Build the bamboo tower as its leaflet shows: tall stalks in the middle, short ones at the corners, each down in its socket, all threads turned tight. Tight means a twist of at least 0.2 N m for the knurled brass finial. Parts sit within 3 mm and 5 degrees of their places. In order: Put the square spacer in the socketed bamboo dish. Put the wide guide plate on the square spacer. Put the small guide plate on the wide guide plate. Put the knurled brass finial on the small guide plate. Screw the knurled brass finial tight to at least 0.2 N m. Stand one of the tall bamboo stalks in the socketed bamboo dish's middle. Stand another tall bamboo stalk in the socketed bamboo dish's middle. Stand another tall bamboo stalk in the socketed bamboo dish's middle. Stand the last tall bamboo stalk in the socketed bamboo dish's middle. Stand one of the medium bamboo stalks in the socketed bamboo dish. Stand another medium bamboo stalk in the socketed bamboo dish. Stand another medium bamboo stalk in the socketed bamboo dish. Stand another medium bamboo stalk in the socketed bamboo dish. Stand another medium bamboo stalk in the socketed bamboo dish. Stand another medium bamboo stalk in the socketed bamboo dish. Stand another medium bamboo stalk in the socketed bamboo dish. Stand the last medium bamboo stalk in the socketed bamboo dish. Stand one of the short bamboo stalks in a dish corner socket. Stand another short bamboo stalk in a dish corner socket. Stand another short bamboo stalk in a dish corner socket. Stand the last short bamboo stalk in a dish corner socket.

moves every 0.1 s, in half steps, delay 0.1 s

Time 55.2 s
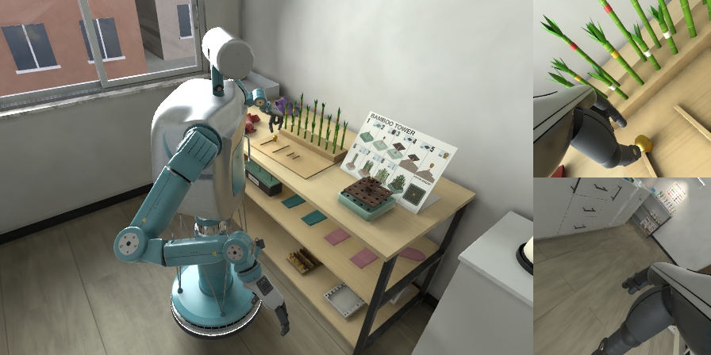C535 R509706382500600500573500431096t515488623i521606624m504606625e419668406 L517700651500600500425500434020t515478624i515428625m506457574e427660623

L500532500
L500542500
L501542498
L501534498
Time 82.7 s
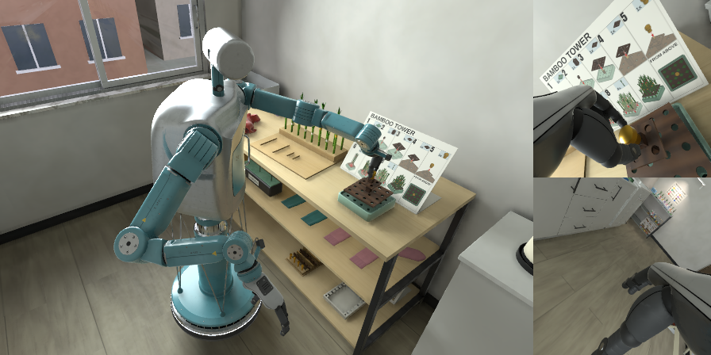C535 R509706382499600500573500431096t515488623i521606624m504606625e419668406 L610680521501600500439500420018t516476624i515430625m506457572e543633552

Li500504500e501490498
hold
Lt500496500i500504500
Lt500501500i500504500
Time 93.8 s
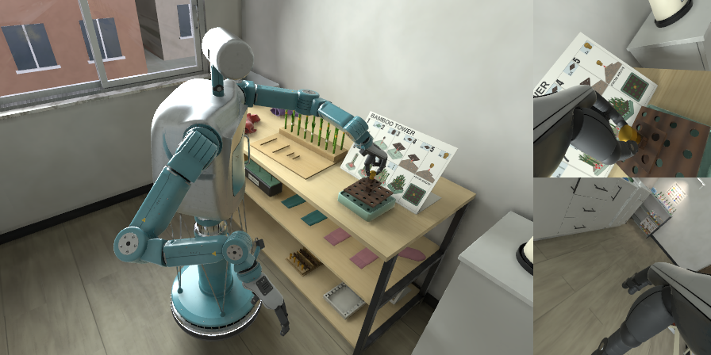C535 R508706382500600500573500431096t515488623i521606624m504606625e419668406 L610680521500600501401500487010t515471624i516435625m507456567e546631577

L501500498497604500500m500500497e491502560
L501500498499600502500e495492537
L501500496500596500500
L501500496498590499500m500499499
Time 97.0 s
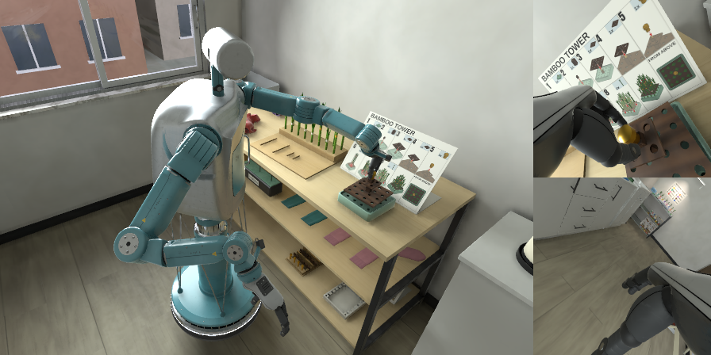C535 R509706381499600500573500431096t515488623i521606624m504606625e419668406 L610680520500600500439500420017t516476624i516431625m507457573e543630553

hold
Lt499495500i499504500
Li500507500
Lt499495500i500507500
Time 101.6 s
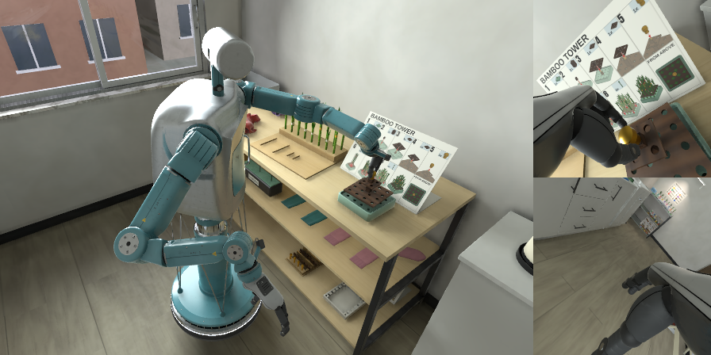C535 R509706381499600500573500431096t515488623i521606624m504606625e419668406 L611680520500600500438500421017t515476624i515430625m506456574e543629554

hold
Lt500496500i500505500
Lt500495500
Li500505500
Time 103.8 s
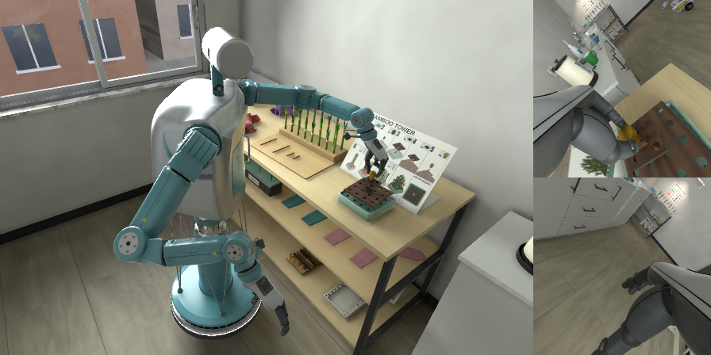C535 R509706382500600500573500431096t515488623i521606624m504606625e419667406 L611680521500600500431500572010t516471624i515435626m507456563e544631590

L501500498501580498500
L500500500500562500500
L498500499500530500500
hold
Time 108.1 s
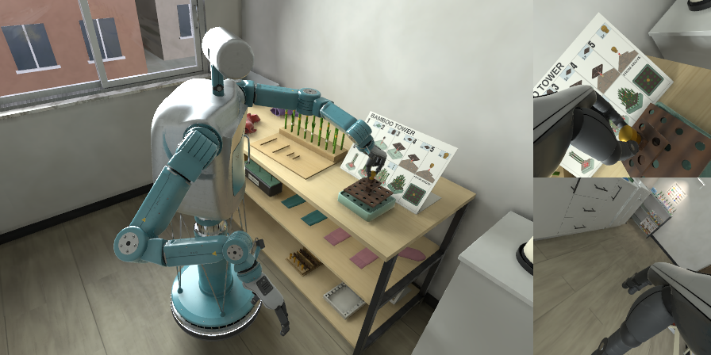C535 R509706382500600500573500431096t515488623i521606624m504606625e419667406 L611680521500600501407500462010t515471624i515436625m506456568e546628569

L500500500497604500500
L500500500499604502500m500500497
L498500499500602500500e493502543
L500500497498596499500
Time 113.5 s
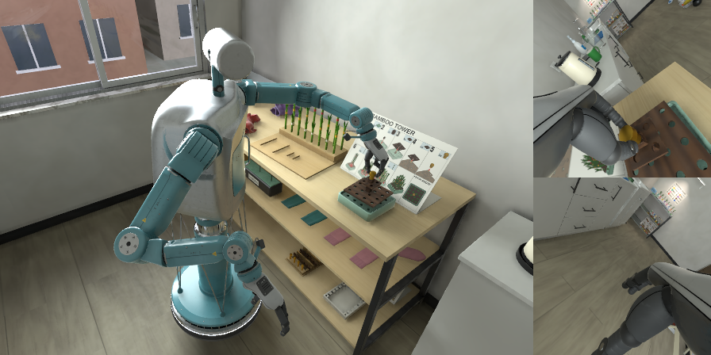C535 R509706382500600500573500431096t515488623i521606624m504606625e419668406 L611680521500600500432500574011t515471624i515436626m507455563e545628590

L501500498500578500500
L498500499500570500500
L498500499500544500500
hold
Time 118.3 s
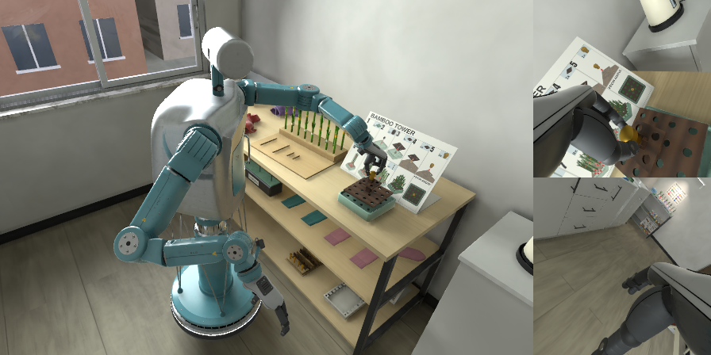C535 R509706382500600500573500431096t515488623i521606624m504606625e419667406 L611680521501600500401501483011t515472624i515435625m507455563e546627579

L501500496499430502500t501502500i501498500
L500500497500442500500t501502500i500498500
L500500500501474498500t500503500i500497500
Lt500502500
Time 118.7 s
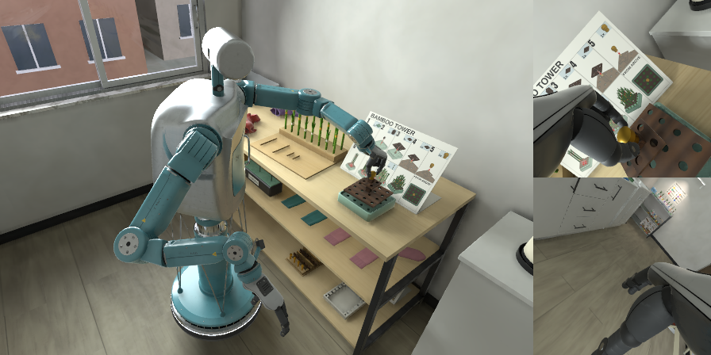C535 R509706381499600500573500431096t515488623i521606624m504606625e419667406 L611680520500600499413499451015t515474624i516433626m507456564e546628569

Lm500500502
Li500499500m500501506
L500500500m500501507
L500500503m500500506
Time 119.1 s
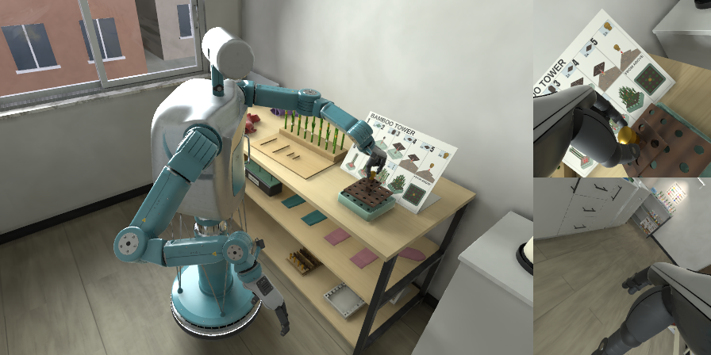C535 R509706382500600500573500431096t515488623i521606624m504606625e419667406 L611680520500600500414500450017t515476624i515431626m507457568e546628568

Lm500500504
hold
Lm500500502
hold
Lt500498500i500503500
Lt500495500i500505500
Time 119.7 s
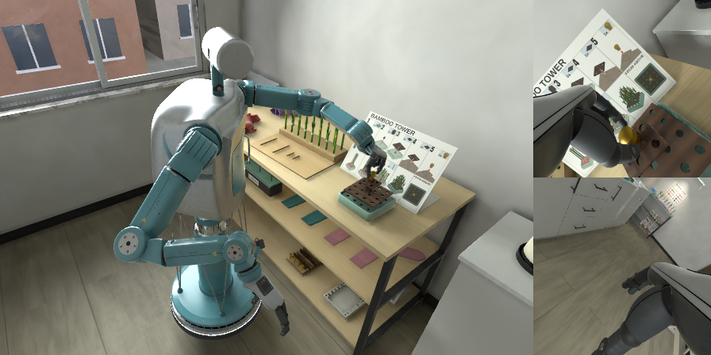C535 R509706382500600500573500431096t515488623i521606624m504606625e419667406 L611680521500600500414500450017t515476624i515430626m507457574e546628568

Li500505500
Lt500496500i500506500
Lt500501500i500503500
Lt501487497i502514496m500500499
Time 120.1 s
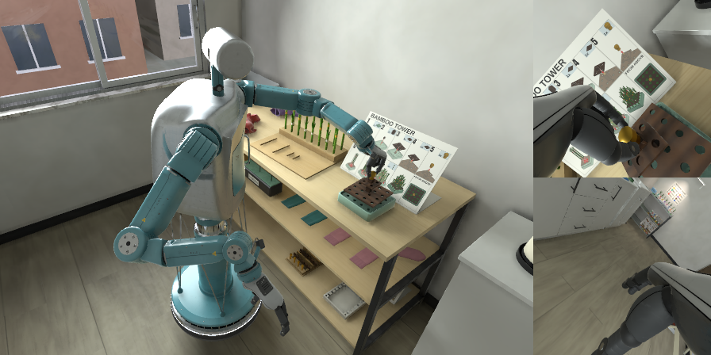C535 R509706382500600500573500431096t515488623i521606624m504606625e419667406 L611680520500600500414500450012t515473625i515435626m507457574e546628568

Lt503472489i505527488m500500497
Lt505460481i507537480
L498500499500502500500m500500497
L498500499500512500500t504461481i507537480m500500497
L500500500500524500500m500500497
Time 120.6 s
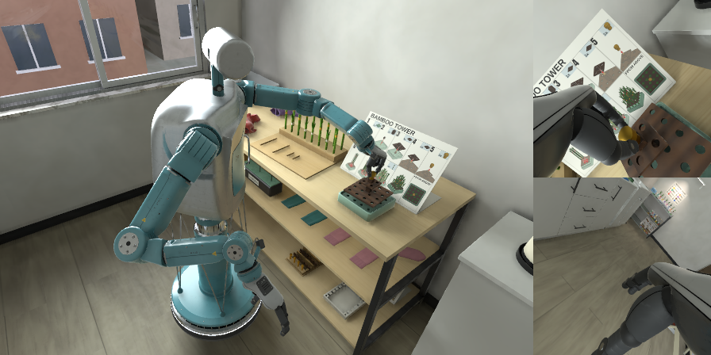C535 R509706382500600500573500431096t515488623i521606624m504606625e419667406 L611680521500600500413500451009t516471624i515437625m507456571e546628568

L500500500500530500500i507537480m500500497
L500500500500532500500
L500500500500532500500m500500497e502494533
L500500500500532500500
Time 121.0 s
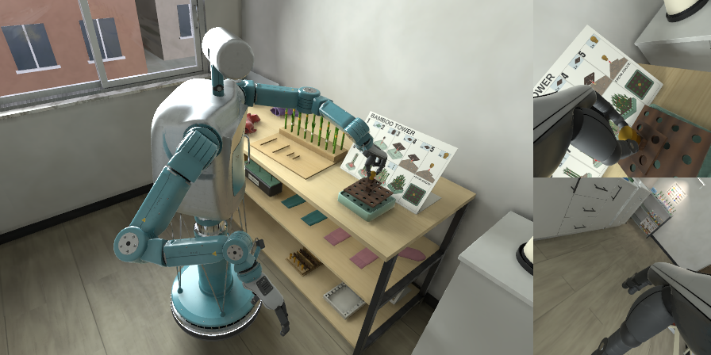C535 R509706382500600500573500431096t515488623i521606624m504606625e419667406 L611680520501600500404501471009t515470624i516437625m507456567e546628574

L500500500500532500500t505462482m500500497
L500500500499532502500
L500500500499532502500
L501500498500532500500m500499498
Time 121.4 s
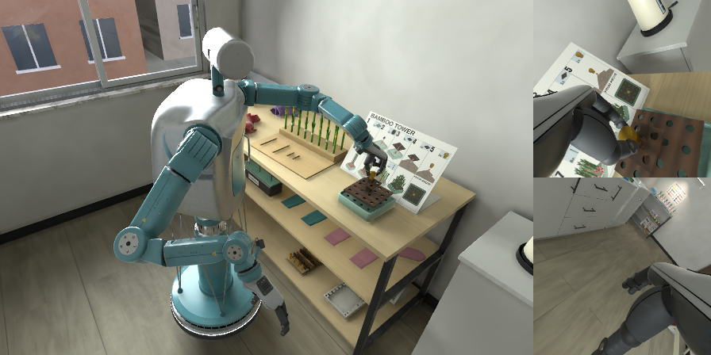C535 R509706382500600500573500431096t515488623i521606624m504606625e419668406 L611680520500600500400500494009t515471624i516437625m507456564e546628581

L501500498500532500500
L501500498500532500500
L501500498500532500500
L500500500500532500500
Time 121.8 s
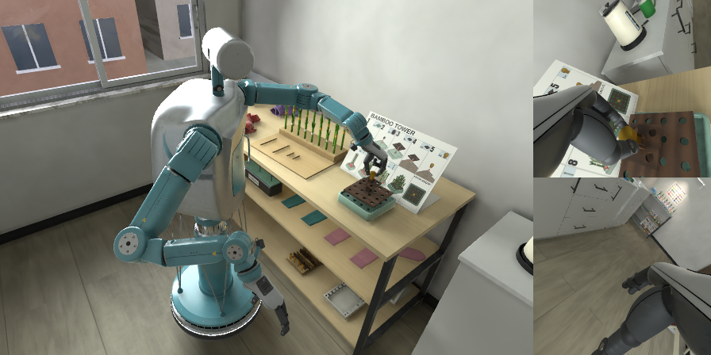C535 R509706382500600500573500431096t515488623i521606624m504606625e419668406 L611680520500600500402500518010t516471624i516437625m507455562e546628585

L501500498500532500500e497496516
L501500498500532500500
L501500498500532500500
L501500498499532502500
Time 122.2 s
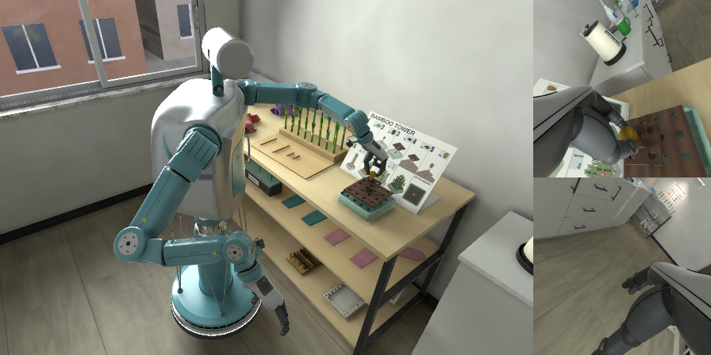C535 R509706382500600500573500431096t515488623i521606624m504606625e419668406 L611680520500600500409500540010t516471624i516437625m507455562e545628589

L501500498499532502500
L500500497500532500500
L500500497498532499500
L500500497498532499500
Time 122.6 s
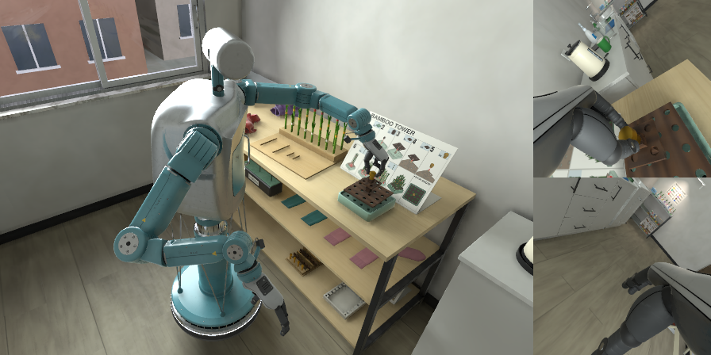C535 R509706382500600500573500431096t515488623i521606624m504606625e419668406 L611680520500600500420500561010t517471624i515437625m507455562e545629590

L500500497500532500500
L500500497500532500500
L500500497500532500500t501461481
L500500497500532500500
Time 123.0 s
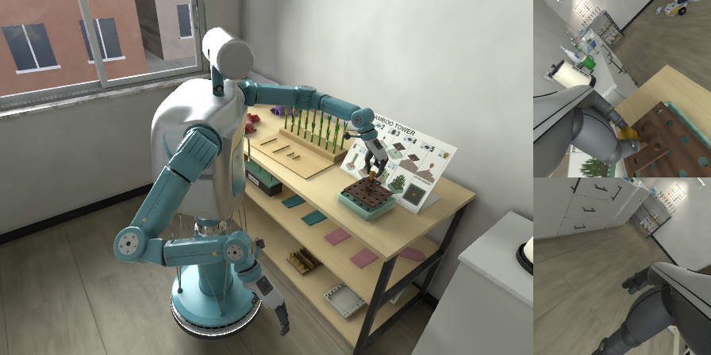C535 R509706382500600500573500431096t515488623i521606624m504606625e419668406 L611680520501600500436501577010t519471624i515437625m507455562e545631590

L500500497499532502500
L498500496499534502500
L498500496500534500500
L498498496500532500500
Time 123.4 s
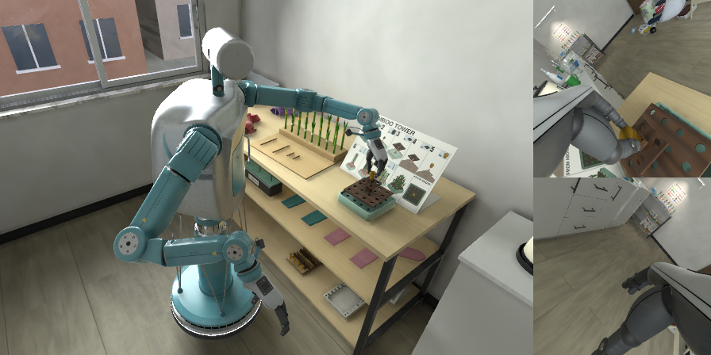C535 R509706382500600500573500431096t515488623i521606624m504606625e419668406 L611680520500600499456501590009t519471624i515437625m507455562e545633586

L500498497502532501500t499461481
L500500497502532501500
L498498496500522500500
hold
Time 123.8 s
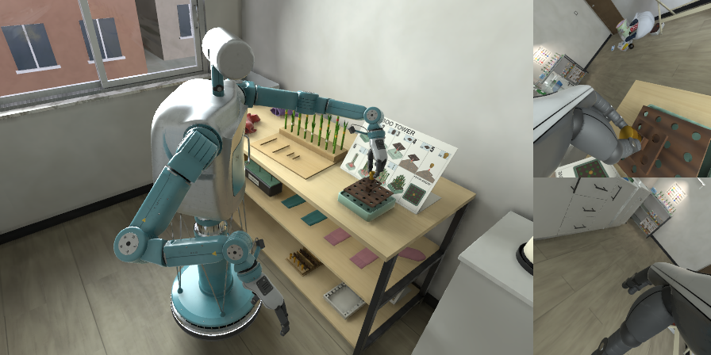C535 R509706382500600500573500431096t515488623i521606624m504606625e419668406 L611680520500600500477500597009t519471624i515437625m507455562e546633578

hold
Lt497462482
Lt499469487i506531485
L497498497t498487496i502513496
L494498498500498500500t500501500i500499500
L496500499502468501500i500499500e498496543
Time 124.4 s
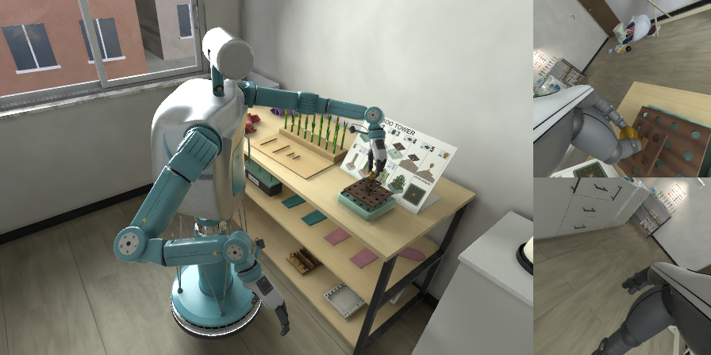C535 R509706382499600500573500431096t515488623i521606624m504606625e419668406 L611680520500600500478500598011t520472624i515437625m507455562e546632577

L497500500502436501500t500501500i500498500
L497500500499420502500t500501500i500498500
L497502500497416500500t500505500i500495500m500500501
L498502499500414500500t498504500i500495500m500501506e494510516
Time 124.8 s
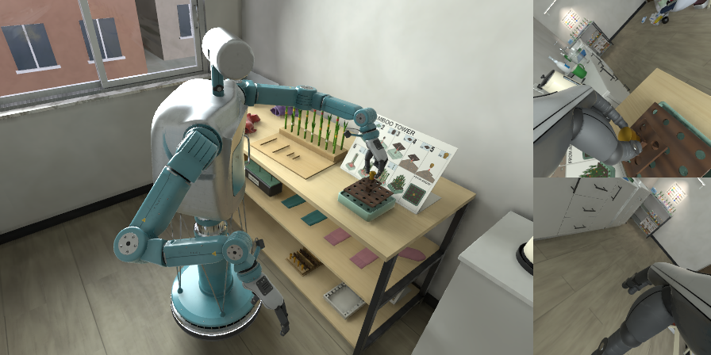C535 R509706382500600500573500431096t515488623i521606624m504606625e419668406 L610680520500600501438499578014t519474624i515434625m507455562e545631588

L500500500500408500500t497502500
L502500501498402499500i500499500m499500506
L502498501498398499500t498499500m499500506
L500500500500398500500m499500506
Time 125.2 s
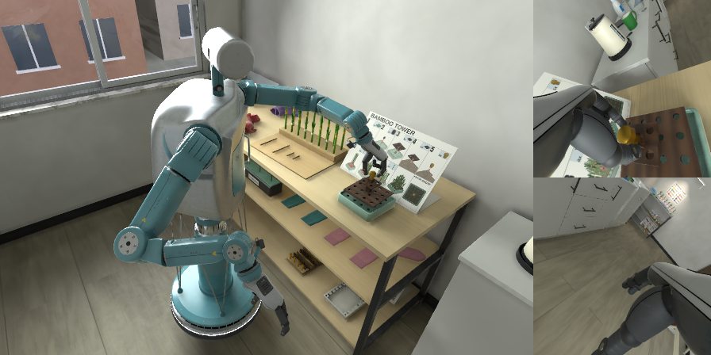C535 R509706382499600500573500431096t515488623i521606624m504606625e419668406 L610680520500600500402500522019t516477624i515430625m506456569e545632588

L500500500502398501500m500501503
L500500500502410501500t499500500m500500502
L498500499502448501500
L497500500502482501500
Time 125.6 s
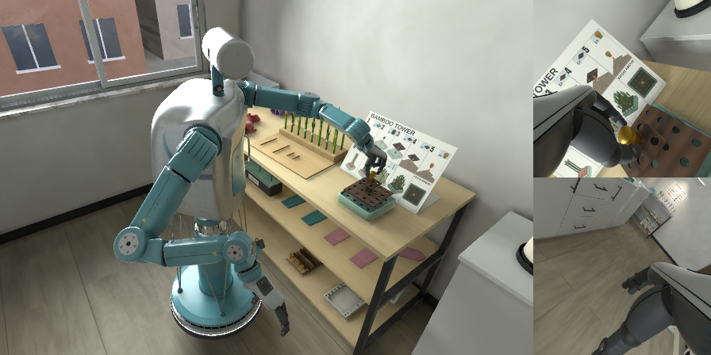C535 R509706381499600500573500431096t515488623i521606624m504606625e419668406 L610680520500600499410500457018t515476624i515430625m506457573e546632572

hold
hold
L502500501
L503500503
L503500503
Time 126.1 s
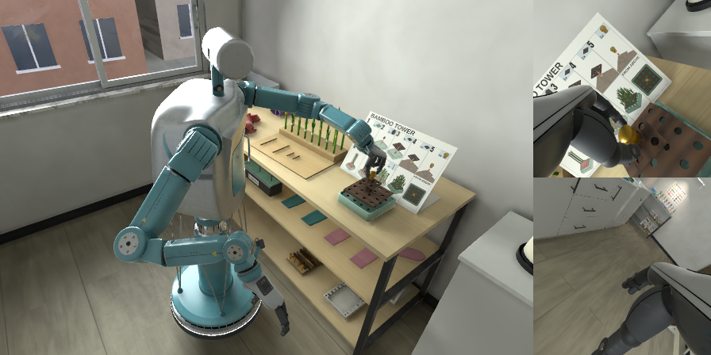C535 R509706382500600500573500431096t515488623i521606624m504606625e419668406 L610680520500600500411500454018t515476624i515430625m506457574e546632569

hold
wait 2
Lt500495500i500505500
hold
Lt500495500i500505500
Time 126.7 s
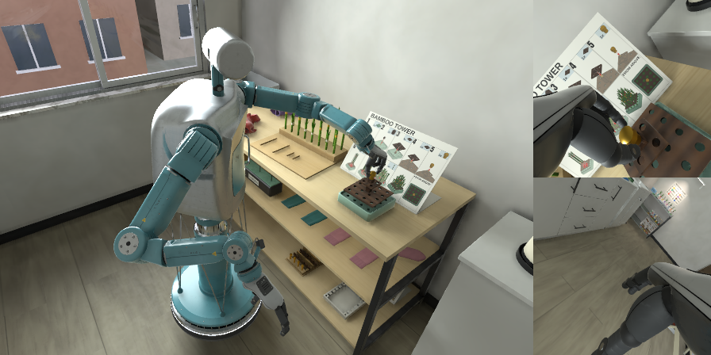C535 R509706382500600500573500431096t515488623i521606624m504606625e419668406 L611680521500600500411500454017t515476624i515430625m506457574e546632569

Lt500501500i500505500
Lt500501500i500503500
Lt501485496i502514496m500500499
Lt503470489i505528488m500500497
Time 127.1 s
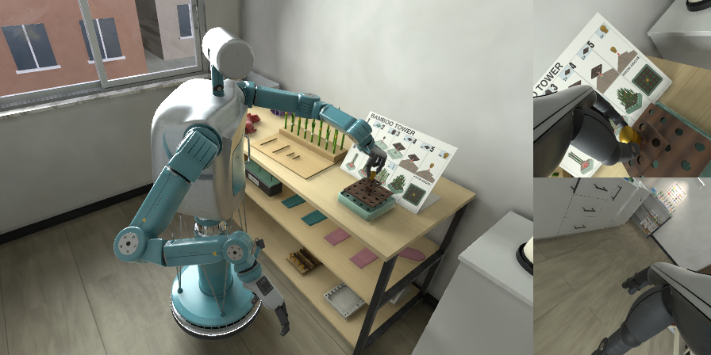C535 R509706382499600500573500431096t515488623i521606624m504606625e419668406 L611680521500600500411500454013t515474625i515435626m506457574e546632569

Lt505460481i507537480
L500500500500506500500m500500497
L500500500500520500500i508537480m500500497
L502500501500530500500t504462482m500500497
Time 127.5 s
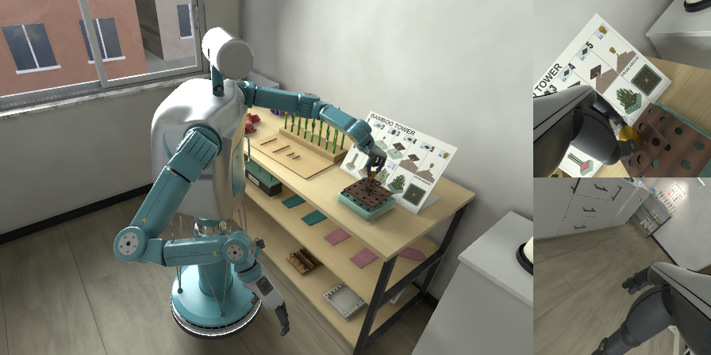C535 R509706382500600500573500431096t515488623i521606624m504606625e419668406 L611680521500600500409500458009t516470624i515437625m506457571e546632570

L503500500498532499500m500500497e501496537
L501500498498532499500
L503500497500534500500m500500497
L503500497500534500500
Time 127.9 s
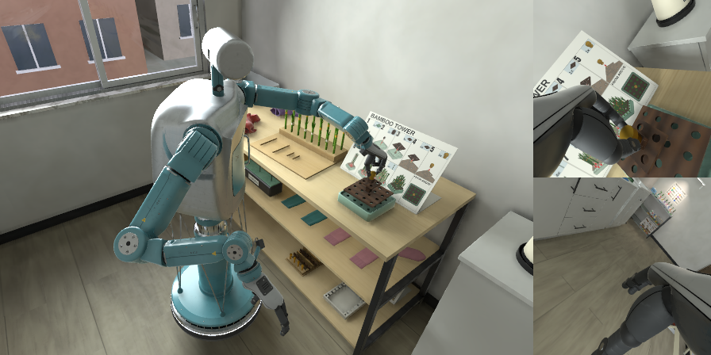C535 R509706382500600500573500431096t515488623i521606624m504606625e419668406 L611680521500600500402500479009t519470624i515437625m506456567e546632577

L503500497500534500500t499462482m500500497
L503500497498528499500
L501500496498520499500
L502500494500514500500t496462482m500499498
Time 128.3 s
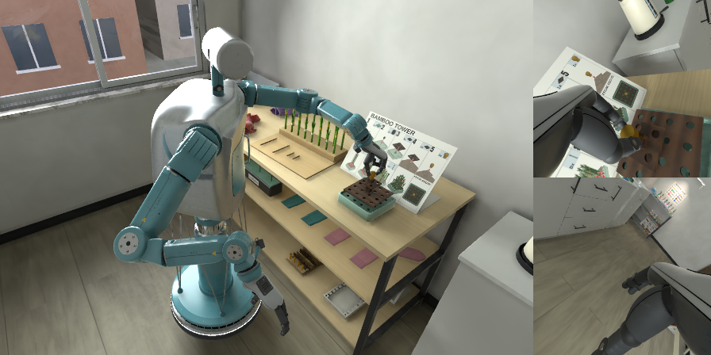C535 R508706382500600500573500431096t515488623i521606624m504606625e419668406 L611680521500600500400500500008t522470624i515437625m506456564e546632582

L502500494500514500500
L502500494498514499500
L501500496497512500500t494462482m500499500
L502500494499512502500
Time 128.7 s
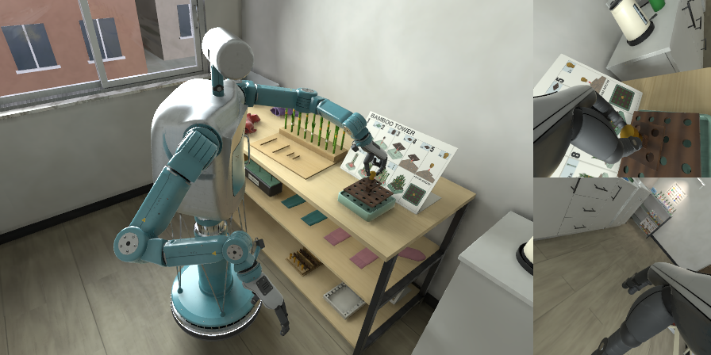C535 R508705382500600500573500431096t515488623i521606624m504606625e419668406 L611680521500600500400500509009t522470624i515437625m506455562e545632584

L502500494500512500500
L501500496498512499500
L501500496498512499500t494462482i508538479
L501500496500512500500
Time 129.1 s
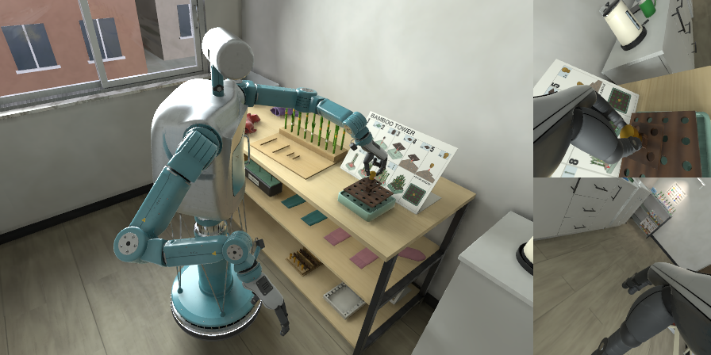C535 R508706382500600500573500431096t515488623i521606624m504606625e419668406 L611680521500600500401500516009t521470624i515437625m506455563e545633586

L502500494500514500500
L502500494500514500500t493462482
L501500496498512499500
L501500496497512500500
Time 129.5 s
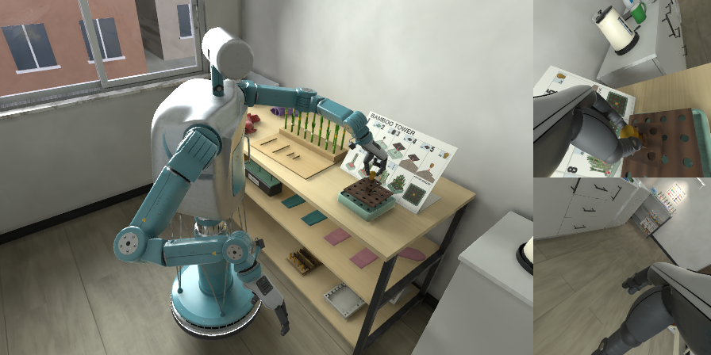C535 R508705382500600500573500431096t515488623i521606624m504606625e419668406 L611680521500600501403500524009t521470624i515437625m506455563e545633586

L501500496499514502500t492462482i507538479
L501500496500514500500
L501500496500512500500
L500500500500500500500
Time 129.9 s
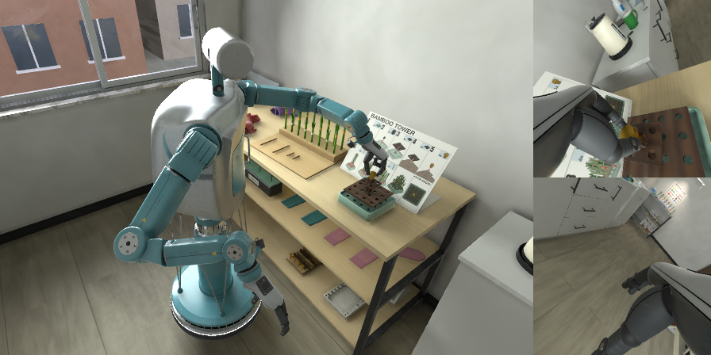C535 R508706382500600500573500431096t515488623i521606624m504606625e419668406 L611680521500600500405500531009t521470624i515437625m506455563e545633588

Lt491462481
hold
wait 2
Lt493464483i507537480
Lt495482494i503519493
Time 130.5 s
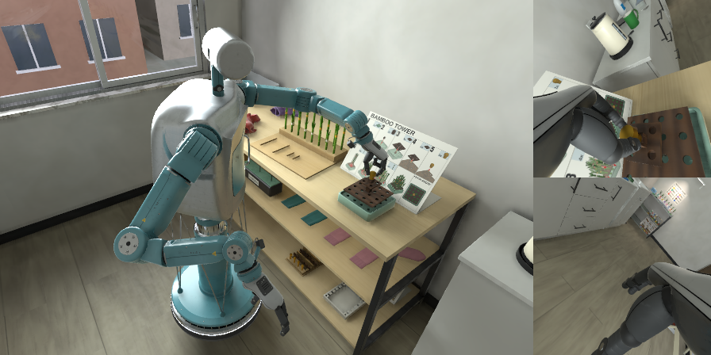C535 R509706382500600500573500431096t515488623i521606624m504606625e419668406 L611680521500600500404500530009t520470624i515437625m506455563e545633588

Lt500501500i500500501
Li500499500
Lt499501500i500499500
Lt499501499i500499499
Lt499502500i500497500
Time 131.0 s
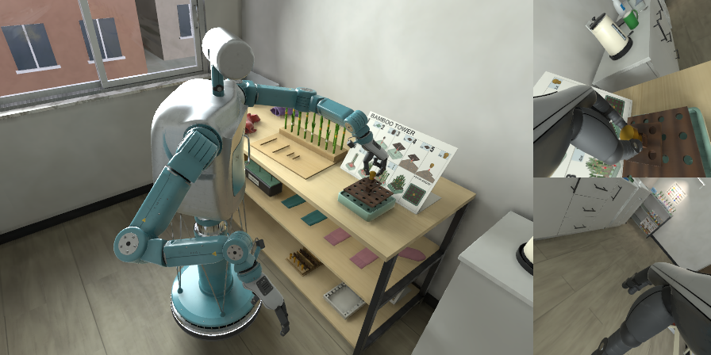C535 R509706382500600500573500431096t515488623i521606624m504606625e419668406 L611680521500600500405500530013t521473624i515434626m506455563e545633588

Lt497507500i500493500m500500503
Lt495506500i500494500m500501507
Lt496503500i500497500m500500506
Lm500500506
